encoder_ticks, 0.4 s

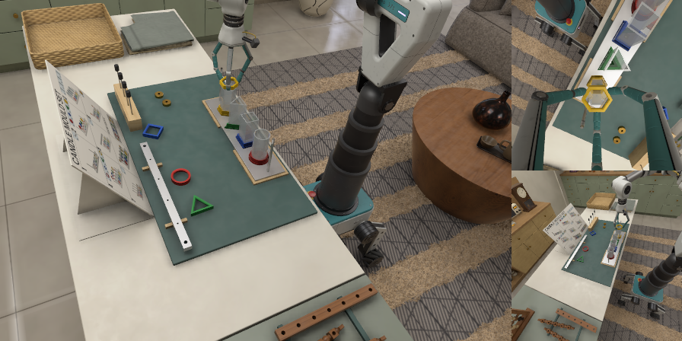R joints 104 64 -109 116 -89 81 -129, 420 -247 923, 0 0 -100, 100 0 0, 49, tips 0 -30 199, 26 15 199, -28 17 199. Torso joints 351. Base. Camera 893 729 1664, -37 -58 -73, -89 44 10
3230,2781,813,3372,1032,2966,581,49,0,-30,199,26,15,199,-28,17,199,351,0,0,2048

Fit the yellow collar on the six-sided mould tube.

3221,2784,810,3371,1023,2954,579,34,0,-14,195,5,3,193,-6,4,192,351,0,0,2048
